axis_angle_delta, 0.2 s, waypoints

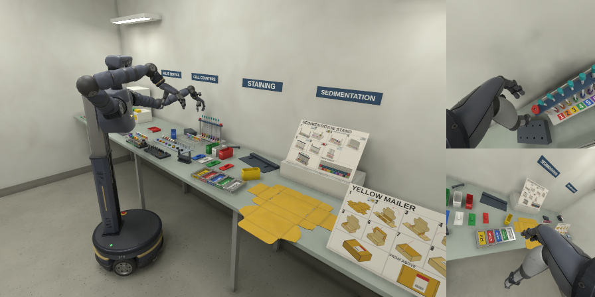R 426 -332 496, 0 0 -100, 100 0 0, 96, tips 15 -12 123, 21 106 124, 4 106 125, -13 107 122, -28 104 102. L 623 578 279, -3 2 -100, -78 -63 1, 45, tips 15 -17 125, 24 -77 126, 6 -77 125, -9 -40 66, -21 -39 59. Base. Camera 512 -1730 777, 13 92 -36, 99 -14 2

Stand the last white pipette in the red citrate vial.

right position: -0.1 0.1 0.0; rotation: -0.71 -0.70 -0.06 0.1; thumb: 0.0 0.0 0.0
left position: -3.4 4.0 1.1; rotation: -0.83 -0.56 0.07 0.1; gripper: 6.0; thumb: 0.0 0.7 0.0; index: 0.0 -0.7 0.0; middle: 0.0 -0.7 0.0; ring: 0.0 0.0 0.0; little: -0.1 0.0 -0.1
base: 0.0 0.0 0.0
